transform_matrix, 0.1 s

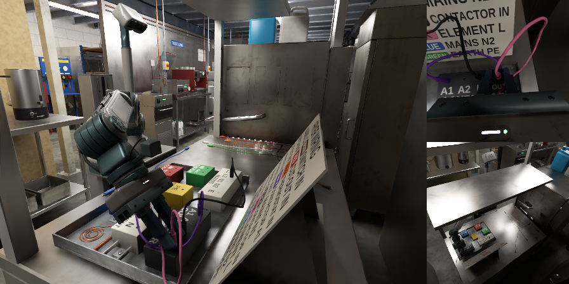R 660 -549 79, 66 0 -75, 1 -100 1, 21. Base. Camera 866 -839 356, -39 88 -28, 91 41 1
matrix: 0.755 0.008 0.656 0.660 0.012 -1.000 -0.001 -0.549 0.656 0.009 -0.755 0.079; gripper: 0.021
base: 0.000 0.000 0.000

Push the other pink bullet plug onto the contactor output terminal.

matrix: 0.755 0.008 0.655 0.646 0.012 -1.000 -0.001 -0.549 0.655 0.008 -0.755 0.096
